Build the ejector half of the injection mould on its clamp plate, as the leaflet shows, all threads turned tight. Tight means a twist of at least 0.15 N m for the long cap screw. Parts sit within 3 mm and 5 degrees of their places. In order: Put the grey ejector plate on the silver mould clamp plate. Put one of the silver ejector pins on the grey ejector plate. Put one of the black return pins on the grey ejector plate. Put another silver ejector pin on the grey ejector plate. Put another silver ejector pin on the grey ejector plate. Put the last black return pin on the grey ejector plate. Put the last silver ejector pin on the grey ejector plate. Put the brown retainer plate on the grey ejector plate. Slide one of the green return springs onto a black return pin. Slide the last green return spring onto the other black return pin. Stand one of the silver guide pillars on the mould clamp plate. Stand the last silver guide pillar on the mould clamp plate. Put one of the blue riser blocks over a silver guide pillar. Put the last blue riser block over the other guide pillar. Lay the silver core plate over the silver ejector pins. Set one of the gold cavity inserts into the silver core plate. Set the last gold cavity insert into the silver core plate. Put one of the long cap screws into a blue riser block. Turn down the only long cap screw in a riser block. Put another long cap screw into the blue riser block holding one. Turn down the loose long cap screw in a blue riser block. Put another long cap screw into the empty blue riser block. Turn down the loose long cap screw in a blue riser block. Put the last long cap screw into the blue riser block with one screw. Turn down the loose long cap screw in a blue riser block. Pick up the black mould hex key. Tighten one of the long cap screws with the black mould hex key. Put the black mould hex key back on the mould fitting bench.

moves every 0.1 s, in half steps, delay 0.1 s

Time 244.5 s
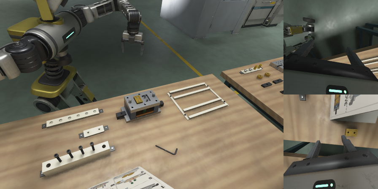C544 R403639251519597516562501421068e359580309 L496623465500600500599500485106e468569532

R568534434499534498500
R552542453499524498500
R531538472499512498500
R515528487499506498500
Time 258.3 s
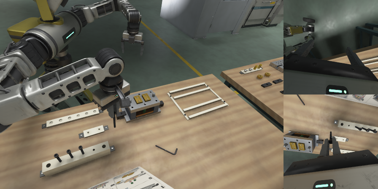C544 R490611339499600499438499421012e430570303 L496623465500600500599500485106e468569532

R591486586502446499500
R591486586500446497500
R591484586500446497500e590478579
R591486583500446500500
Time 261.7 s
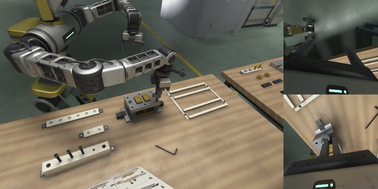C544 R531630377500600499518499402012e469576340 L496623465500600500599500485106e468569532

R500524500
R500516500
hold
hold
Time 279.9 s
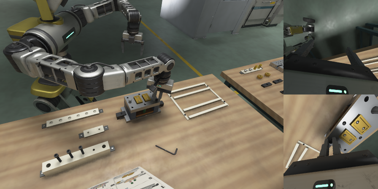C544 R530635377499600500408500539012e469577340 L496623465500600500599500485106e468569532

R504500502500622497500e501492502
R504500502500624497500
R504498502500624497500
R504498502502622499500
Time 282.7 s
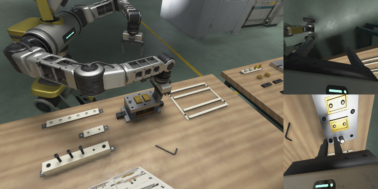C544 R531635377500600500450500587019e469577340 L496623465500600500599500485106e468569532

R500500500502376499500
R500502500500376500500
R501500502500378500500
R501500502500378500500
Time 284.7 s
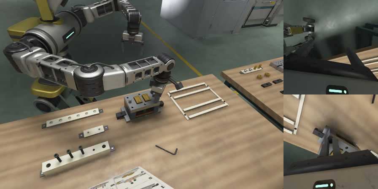C544 R531635377500600500451500413012e469577340 L496623465500600500599500485106e468569532

R501500502500622500500
R501500502500622500500
R501500502500622500500
R501500502500624500500
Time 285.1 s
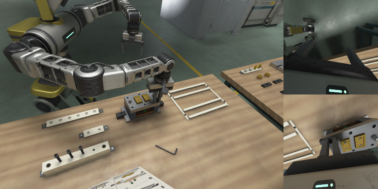C544 R531635377500600500401500483012e469577340 L496622465500600500599500485106e468569532

R501500502500624500500
R501500502499622498500
R503500503499622498500
R504500502500622500500
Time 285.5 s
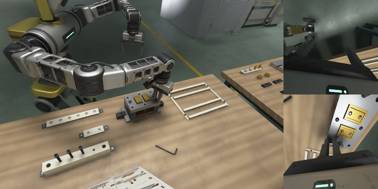C544 R530635377500600499434500575012e469577340 L496623465500600500599500485106e468569532

R504498502502622499500
R503498500500624497500e499488498
R503498500500624497500
R503498500500622500500
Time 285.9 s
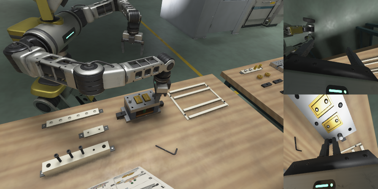C544 R530635377500600500506500600012e469576340 L496623465500600500599500485106e468569532

R503498500500622500500
R503498500499624498500
R503498500499624498500
R503498500500622500500
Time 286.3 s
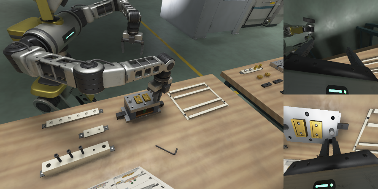C544 R531635377500600500582500557012e469575340 L496623465500600500599500485106e468569532

R503498500500622500500
R503498500500624500500
R503498500500616500500
R502498499499574498500
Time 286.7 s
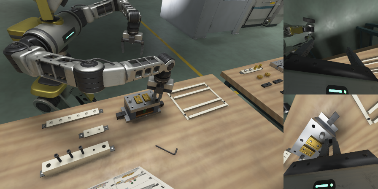C544 R531635377499600500593501463012e469574341 L496623465500600500599500485106e468569532

R502498499
hold
hold
R502498499502500499510
R502498499502500499508
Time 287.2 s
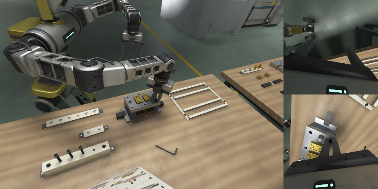C544 R531635377500600500588500452012e469574341 L496623465500600500599500485106e468569532

hold
hold
R497492500
R496478498498498501500
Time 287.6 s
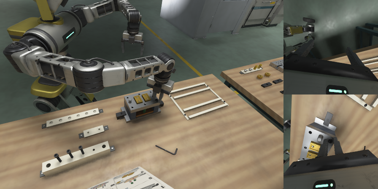C544 R531635377500600500588500452020e469574340 L496623465500600500599500485106e468569532

R490464490500488500500
R475458479500472500500
R453462458500452500506
R435474442500430500500e450480422
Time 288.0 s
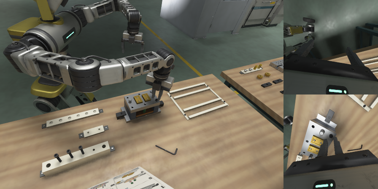C544 R528628375500600500592500461020e467570337 L496623465500600500599500485106e468569532

R422486430500416500500
R412494424500408503500
R410498421500404503500
R410498421498404501500
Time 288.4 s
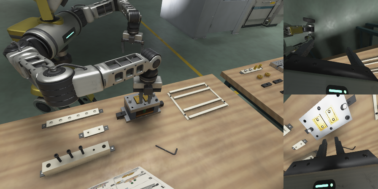C544 R510624359500600500596500526026e449569315 L496623465500600500599500485106e468569532

R411498423500404500500
R410498421501404502500
R410498421500404503500
R410498421498404501500
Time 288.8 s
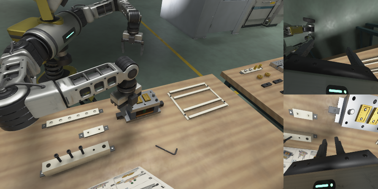C544 R493624345501600500563499577026e433571304 L496623465500600500599500485106e468569532

R411498423498404501500
R410498421498404501500
R414500423500406500500
R418504428501410502500
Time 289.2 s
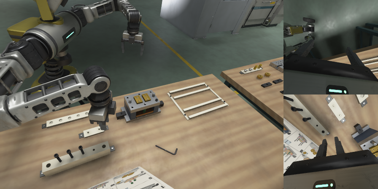C544 R472623326501600500490500599026e403578296 L496623465500600500599500485106e468569532

R428514437500422503500
R445528452498440501500
R465534469498462501500e452518508
R483532485500480500500e477514506
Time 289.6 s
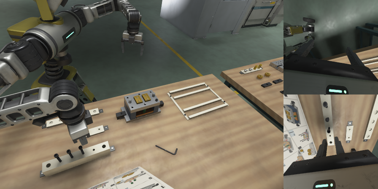C544 R458627314500600500442500582026e387582297 L496623465500600500599500485106e468570532

R496522495
hold
hold
R500500500
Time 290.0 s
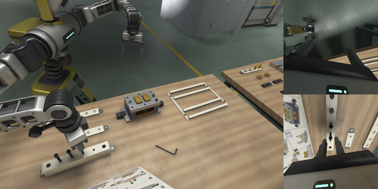C544 R456631313500600500438500579026e386583298 L496623465500600500599500485106e468570532

hold
hold
R499512498
R499524498498500501500
R500528500
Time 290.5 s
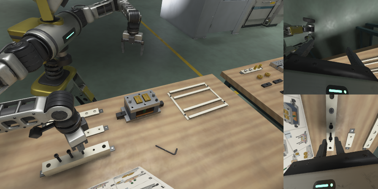C544 R456633313500600500438500579026e386583298 L496623465500600500599500485106e468570532

R501524502
R500514500
R500506500500500500475
hold
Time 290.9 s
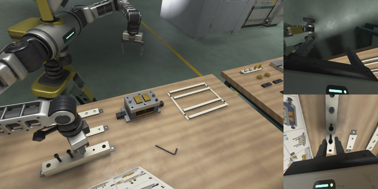C544 R456637313500600499438500579026e386583298 L496623465500600500599500485106e468570532

R500500500
hold
R500498500
R500484500
R500466500
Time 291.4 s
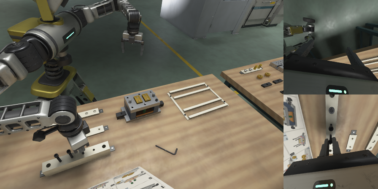C544 R456637313500600499438500579012e386583298 L496623465500600500599500485106e468570532

R500446500
R501432502500498500500
R506430508500492500500
R517434517501480502500
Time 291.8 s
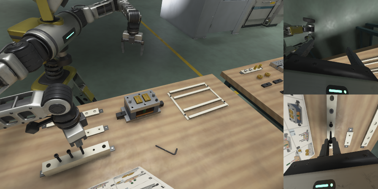C544 R457623314500600499436501577012e388582297 L496623465500600500599500485106e468570532

R534448539501460502500
R551460559500440500500
R564474575500424500500e589466502
R572484585500412500500e602462507
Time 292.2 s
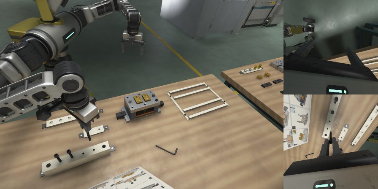C544 R465614323500600500415500552012e398579296 L496623465500600500599500485106e468570532

R575488589499408498500e604462516
R575490591502408499500e604466526
R575488589502410499500e604468536
R575488589500408500500e604474545
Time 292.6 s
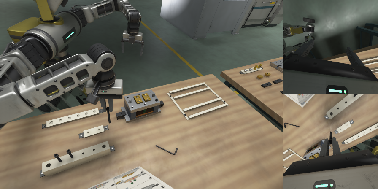C544 R483611344500600499402500479012e426569301 L496623465500600500599500485106e468569532

R576488590500408500500e600478553
R576488590502408499500e593480561
R575488589502408499500
R575488589502408499500
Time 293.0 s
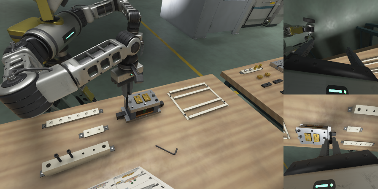C544 R499609363500600500437500422012e447565314 L496623465500600500599500485106e468569532

R575488589499408498500
R574490587499410498500
R571492584502412499500
R568498576502418499500
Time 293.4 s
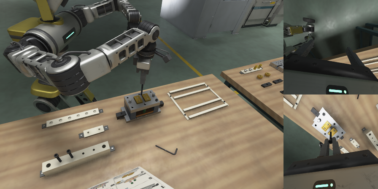C544 R513607379499600500491500400012e460564328 L496623465500600500599500485106e468569532

R555514561500434497500
R538526544500454497500
R523530522499474498500
R511524507500488500500
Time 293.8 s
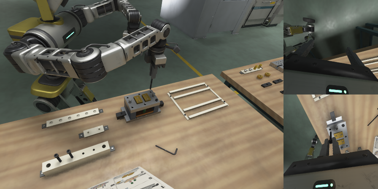C544 R523610391500600500533500406012e469566344 L496623465500600500599500485106e468569532

R503516500
hold
R500500500
hold
hold
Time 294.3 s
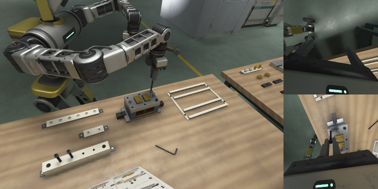C544 R524613392500600500536500407012e470568345 L496623465500600500599500485106e468569532

R500504500
R500508500
R499510498
R500510497
R500510500
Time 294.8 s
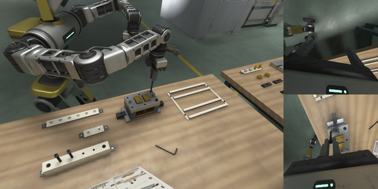C544 R524614392500600500536500407012e470569345 L496623465500600500599500485106e468569532

R500508500
hold
R500502500
hold
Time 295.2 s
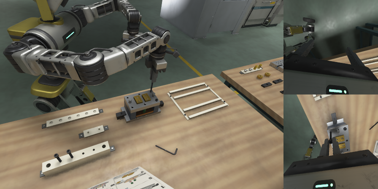C544 R524616392500600500536500407012e470569345 L496623465500600500599500485106e468569532

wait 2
R500510500
R500522500
R500538500
R500546500
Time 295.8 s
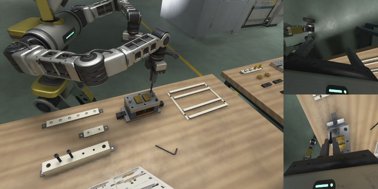C544 R524619392500600500536500407012e470571344 L496623465500600500599500485106e468569532

R500552500
R501552502
R501546502
R500536500
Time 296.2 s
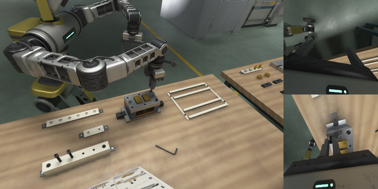C544 R524629392500600500536500407012e470576344 L496623465500600500599500485106e468569532

R500524500
R500516500
hold
hold
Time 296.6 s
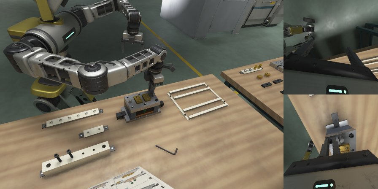C544 R524635392500600500536500407012e471579344 L496623465500600500599500485106e468569532

hold
R500500500499550498500e501492502
R500500500500600500500
R500500500500620500500
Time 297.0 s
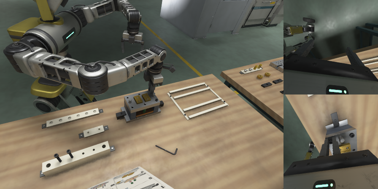C544 R524635392500600500513500401012e471578344 L496622465500600500599500485106e468569532

R500500500500622500500
R500500500500622500500
R500500500500622500500
R501500502500622500500
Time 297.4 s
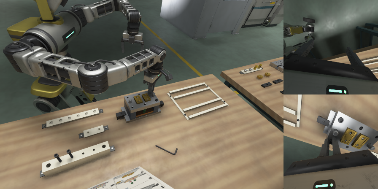C544 R524635392500600500431500428012e471578344 L496623465500600500599500485106e468569532

R501500502500622500500e500490503
R501500502500622500500
R501500502500624500500
R501500502500624500500
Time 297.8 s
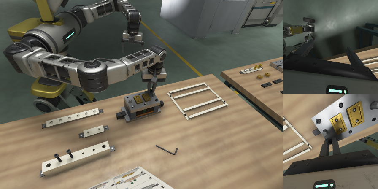C544 R524635392499600500400500509012e471576344 L496623465500600500599500485106e468570532

R501500502502622499500
R501500502500622500500
R501500502500622500500
R503500500499622498500
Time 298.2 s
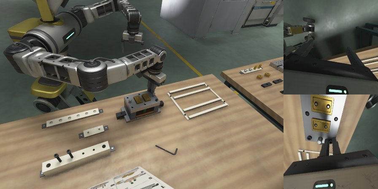C544 R524635392499600500445500584012e471576344 L496622465500600500599500485106e468570532

R503500500499624498500
R503500500500624500500
R503500500500622500500
R503498500500622500500
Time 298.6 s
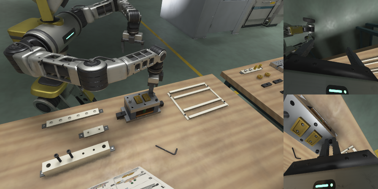C544 R524635392499600500531500595012e471575344 L496623465500600500599500485106e468570532

R503498500499624498500
R503498500499624498500
R503498500500622500500
R502498499500622500500e498484501
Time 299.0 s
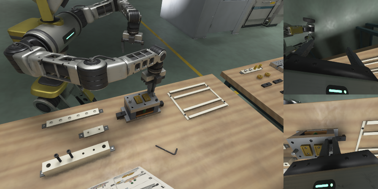C544 R524635392500600500594500535012e470574344 L496623465500600500599500485106e468570532

R502498499500616500510
R502498499500574500507
R502498499500518500500
R500500500500454500500
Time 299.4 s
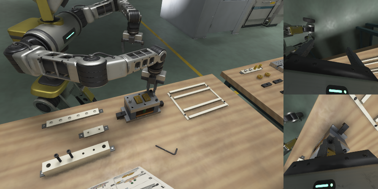C544 R524635392500600500596500471020e470572344 L496623465500600500599500485106e468570532

R498502501500406500500
R500502500500382500500
R500500500500378500500
R500500500500378500500
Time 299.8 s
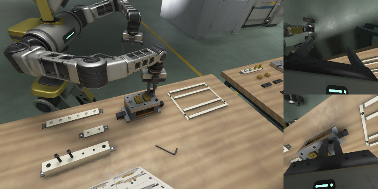C544 R524635392500600500597500526019e470573344 L496623465500600500599500485106e468570532

R500500500500376500500
R500500500499376498500
R500500500500378500500
R500500500500378500500
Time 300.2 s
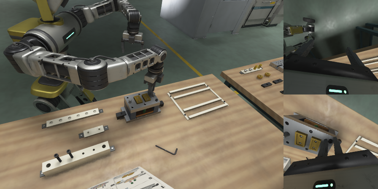C544 R524635392500600500529500596019e471575344 L496623465500600500599500485106e468570532

R500500500500378500500
R500500500500378500500
R500500500500376500500
R500500500500376500500
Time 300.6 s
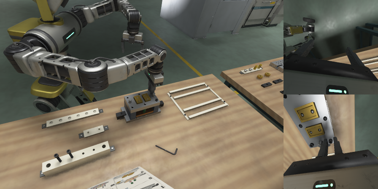C544 R524635392500600500453500588019e471576344 L496623465500600500599500485106e468570532

R500500500500378500500
R500500500500378500500
R500500500500378500500e497496497
R500500500500378500500
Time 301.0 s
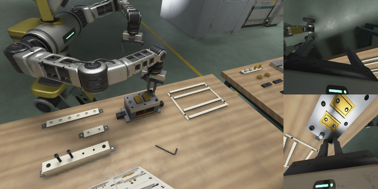C544 R524635392500600500402500518019e471577344 L496623465500600500599500485106e468570532

R500500500500378500500
R500502500500376500500
R500500500500376500500
R500500500498378501500
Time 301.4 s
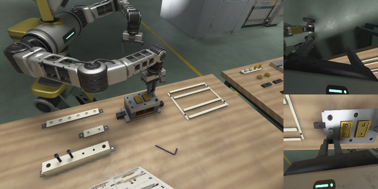C544 R524635392501600500433500426019e470577344 L496623465500600500599500485106e468570532

R500500500498378501500
R500500500500378500500
R500500500500386500481
R500500500500428500500
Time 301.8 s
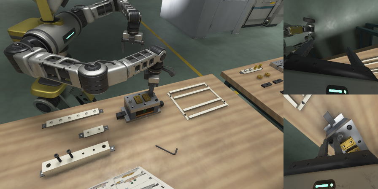C544 R524635392500600500515500401018e470578344 L496623465500600500599500485106e468570532

R500500500500472500500
hold
hold
hold
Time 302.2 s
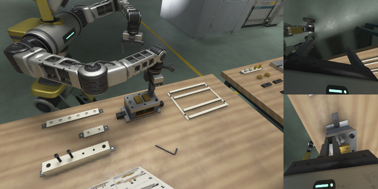C544 R524635392500600500536500407012e471578344 L496623465500600500599500485106e468570532

R500500500500550500500
R500500500500600500500
R500500500500620500500
R500500500500622500500e503492503
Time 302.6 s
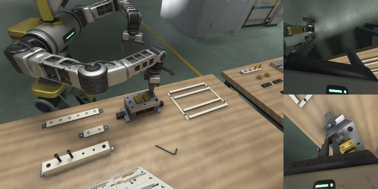C544 R524635392500600500480500402012e471578344 L496623465500600500599500485106e468570532

R500500500500624500500
R500500500500624500500
R500500500500622500500
R501500502500622500500
